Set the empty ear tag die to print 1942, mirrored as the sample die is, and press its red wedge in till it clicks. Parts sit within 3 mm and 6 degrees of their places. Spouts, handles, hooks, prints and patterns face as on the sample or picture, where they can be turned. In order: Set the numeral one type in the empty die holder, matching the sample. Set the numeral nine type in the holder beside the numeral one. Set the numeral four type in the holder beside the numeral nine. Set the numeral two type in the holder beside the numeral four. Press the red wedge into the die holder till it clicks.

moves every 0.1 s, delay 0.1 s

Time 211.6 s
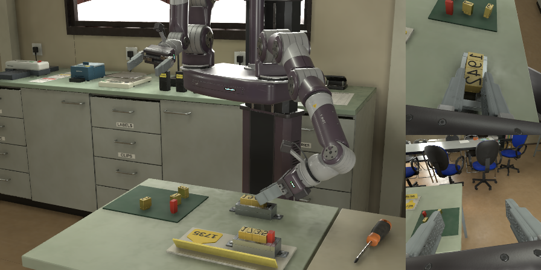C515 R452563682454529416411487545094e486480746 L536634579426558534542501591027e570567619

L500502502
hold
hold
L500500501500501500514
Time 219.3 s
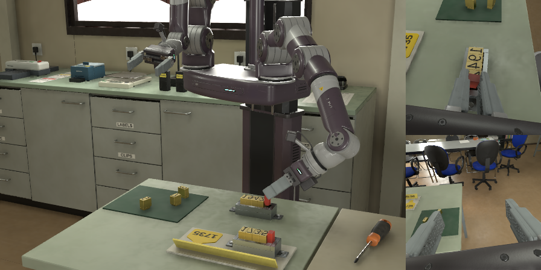C515 R452563682454529416411487545094e486480746 L540631578426564520541520589017e573552620

L501500504
L501500503503501499500
L500501501506501497500
L499503499509500496500
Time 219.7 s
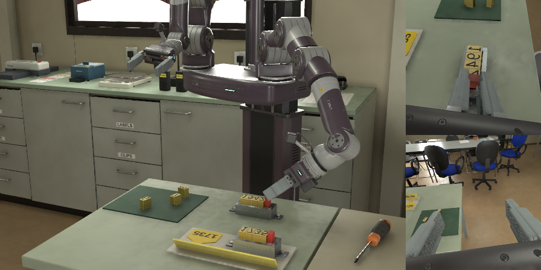C515 R451563682454529416411487545094e486480746 L541632579427564523542517589017e573554619

L498502499510500495500
L499501500506500497500
hold
hold
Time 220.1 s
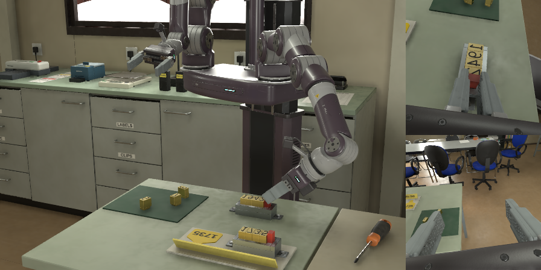C515 R452563682454529416411487544094e486480746 L540633578430565530543505590017e572558618

hold
L499501500502499499500
L499503500504499498500
L499504500
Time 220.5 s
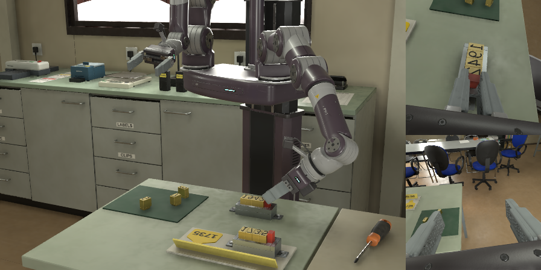C515 R452563682454529416411487545094e486480746 L540634578431565530542502591017e571560618

L498504502
L497505502500500500500
L497507502
hold
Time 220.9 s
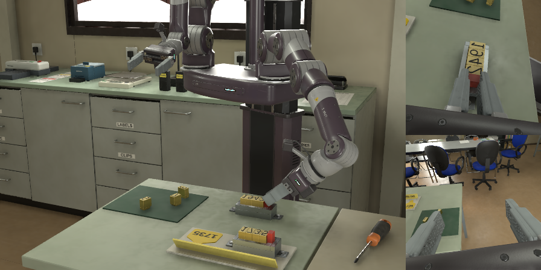C515 R452563682454528416411487545094e486480746 L540634577431565531542501591017e571562618

L497507502
L496507503
hold
hold
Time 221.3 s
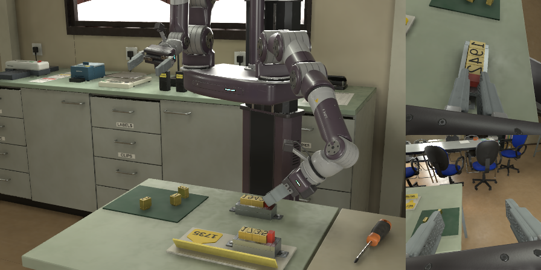C515 R452563682454528416411487545094e486480746 L540634577431565531542501591017e571562618

L498504502
L500501501
L500499501
L499498501
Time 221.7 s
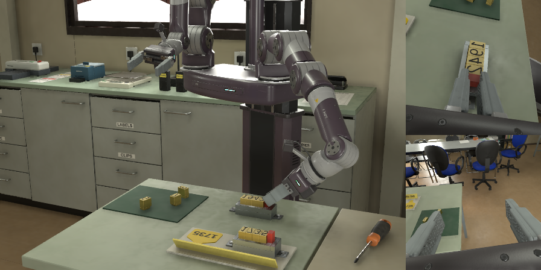C515 R452563682454529416411487545094e486480746 L540634577431565531542501591017e571562618

hold
hold
hold
L500498501500500500523
hold
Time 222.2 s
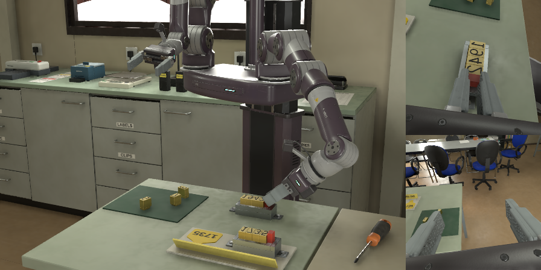C515 R452563682454529416411487545094e486480746 L540634577431565531542501591017e571561618

hold
hold
L500494501
L500486501
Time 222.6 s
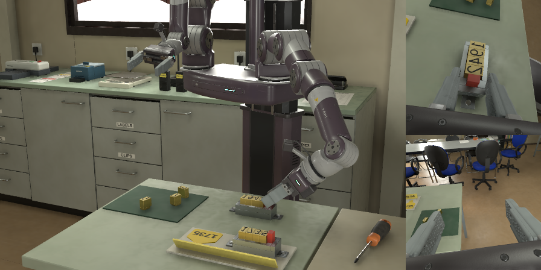C515 R452563682454529416411487545094e486480746 L540634577431565531542501591040e571560618

L502476500500500500530
L506468499
L516463495500500500525
L527462489
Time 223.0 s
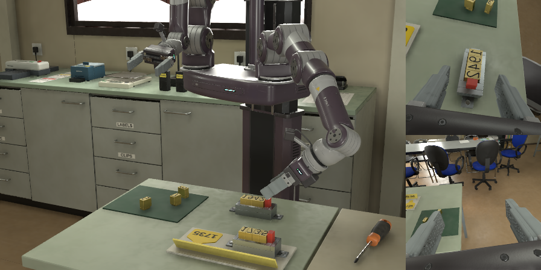C515 R451563682454529416411487545094e486480746 L541625577431565531542501591070e572553617

L529467488
L524476491
L514486495
L505494499
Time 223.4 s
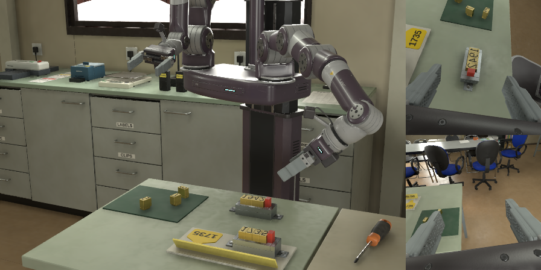C515 R452563682454529416411487544094e486480746 L553611571431565531542501591094e578551617

hold
hold
hold
hold
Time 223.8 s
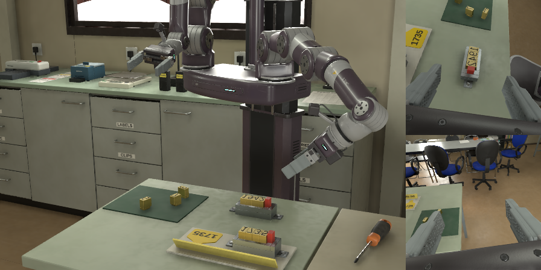C515 R452563682454529416411487545094e486480746 L554610571431565531542501591094e578552617

hold
hold
hold
hold
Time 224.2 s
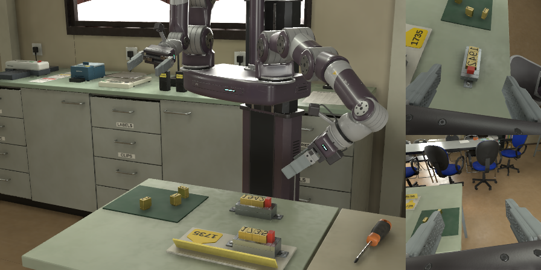C515 R452563682454529416411487545094e486480746 L554610571431565531542501591094e578552617

hold
hold
hold
hold
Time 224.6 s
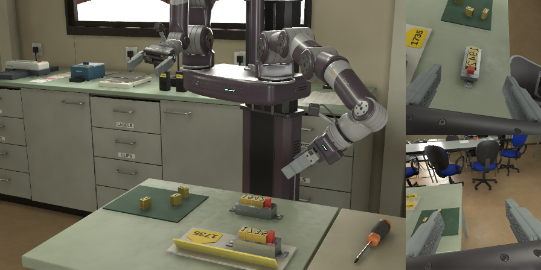C515 R452563682454529416411487545094e486480746 L554610571431565531542501591094e578552617

done
